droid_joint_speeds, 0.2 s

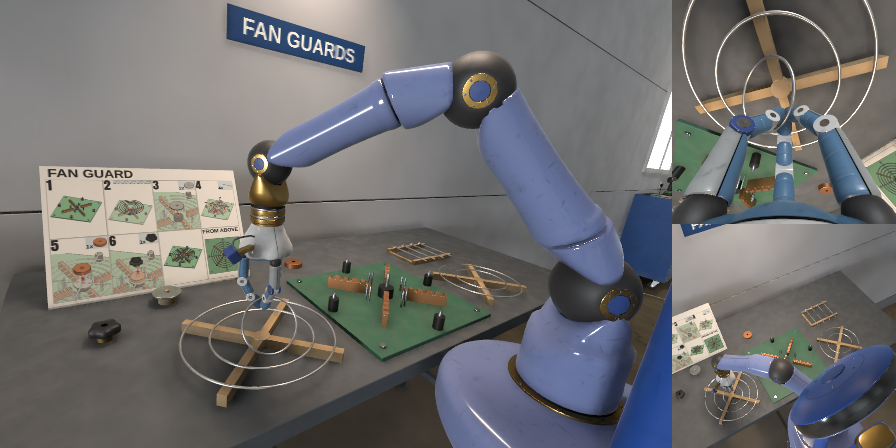R joints -51 35 -14 86 9 60 35, 444 344 87, 0 0 -100, 100 0 0, 0, tips 0 -5 147, 6 4 147, -6 4 148. Torso joints 514. Base. Camera -86 601 395, 77 -59 -25, -58 -81 10

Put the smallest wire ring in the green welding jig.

[-0.24, -0.39, 0.00, 0.41, -0.08, -0.03, 0.23, 0.97, 0.000, 0.000, 0.000, 0.000, 0.000, 0.000, 0.000, 0.000, 0.000, 0.000, 0.000, 0.000, 0.00]
